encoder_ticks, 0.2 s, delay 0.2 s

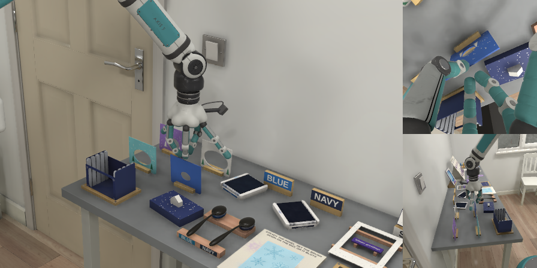R joints 15 50 90 0 40 152, 625 -153 117, 0 0 -100, -98 -22 0, 14, tips 0 -15 147, 113 -37 129, 9 12 147, -9 12 147, -113 -37 129. Torso joints 811. Camera -200 -1191 772, 59 70 -41, 78 -63 4
2222,2617,3073,2051,2504,3775,14,0,-15,147,113,-37,129,9,12,147,-9,12,147,-113,-37,129,811

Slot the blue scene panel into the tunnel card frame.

2222,2642,3071,2052,2475,3777,11,0,-12,147,113,-37,129,8,10,147,-8,10,147,-113,-36,128,811
